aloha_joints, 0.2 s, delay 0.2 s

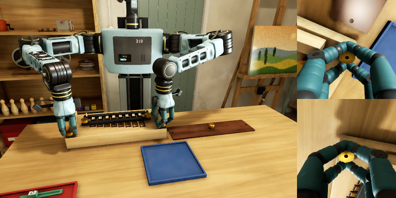R joints 91 46 -97 91 90 -83 -155, 518 -218 67, 0 0 -100, -94 -35 0, 0, tips 20 -2 129, 19 4 130, -19 2 129, -19 -4 129. L joints 100 37 -108 102 -85 76 96, 463 126 67, 0 0 -100, 85 53 0, 0, tips 20 4 129, 19 -2 130, -19 -2 130, -19 4 130. Torso joints 637. Base. Camera 1083 46 442, -92 4 -40, 4 100 1
[1.743, 0.646, -1.887, 1.788, -1.479, 1.335, 1.670, 0.00, 0.020, 0.004, 0.129, 0.019, -0.002, 0.130, -0.019, -0.002, 0.130, -0.019, 0.004, 0.130, 1.587, 0.798, -1.700, 1.589, 1.579, -1.450, -2.706, 0.00, 0.020, -0.002, 0.129, 0.019, 0.004, 0.130, -0.019, 0.002, 0.129, -0.019, -0.004, 0.129, 0.637, 0.000, 0.000, 0.000]

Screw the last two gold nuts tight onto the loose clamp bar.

[1.802, 0.654, -1.871, 1.804, -1.425, 1.375, 1.711, 0.00, 0.019, -0.010, 0.122, 0.019, 0.020, 0.115, -0.019, 0.021, 0.115, -0.019, -0.019, 0.116, 1.653, 0.808, -1.703, 1.611, 1.623, -1.493, -2.729, 0.00, 0.019, 0.011, 0.122, 0.019, -0.018, 0.116, -0.019, -0.018, 0.116, -0.019, 0.017, 0.116, 0.636, 0.000, 0.000, 0.000]
